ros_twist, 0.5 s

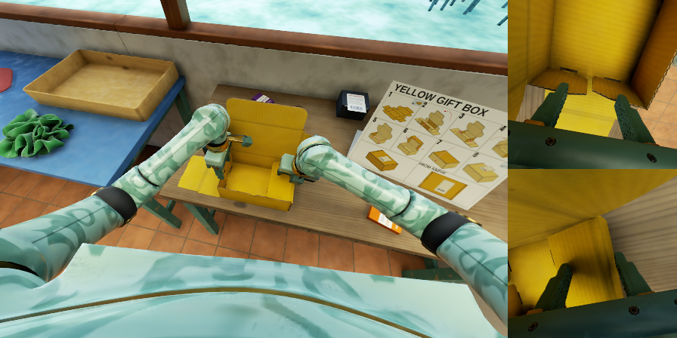R 434 -84 80, 30 14 -94, -14 -97 -18, 58. L 438 139 89, 0 -1 -100, -99 11 0, 63. Base. Head 6 59. Camera 119 6 619, 52 5 -85, 10 -100 0

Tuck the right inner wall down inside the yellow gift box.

right_twist: {linear: {x: 0.009, y: -0.016, z: -0.073}, angular: {x: -0.35, y: -0.15, z: 0.00}}
right_gripper: {position: 0.041}
left_twist: {linear: {x: 0.000, y: 0.000, z: 0.000}, angular: {x: 0.00, y: 0.00, z: 0.00}}
left_gripper: {position: 0.063}
cmd_vel: {linear: {x: 0.000, y: 0.000}, angular: {z: 0.000}}
head: {pan: 0.00, tilt: 0.00}
